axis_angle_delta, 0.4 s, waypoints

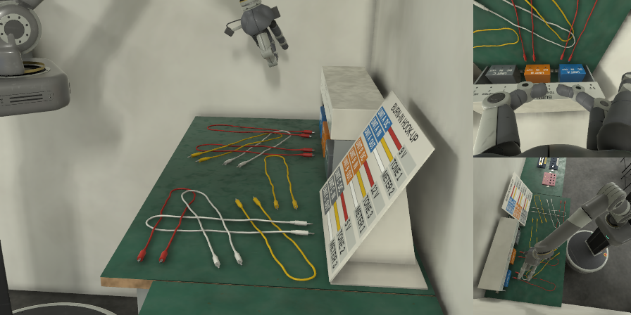R 777 5 251, 36 -17 -92, 56 83 7, 15, tips 0 -21 158, 30 125 157, 0 18 160, -30 124 157. Base. Camera -73 -1391 560, 43 83 -35, 89 -46 0

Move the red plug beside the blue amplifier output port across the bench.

position: -0.1 0.0 0.1; gripper: 1.6; thumb: 0.0 0.0 0.0; index: 0.0 0.1 -0.1; middle: 0.0 0.0 0.0; ring: 0.0 0.1 -0.1
base: 4.9 0.0 0.0
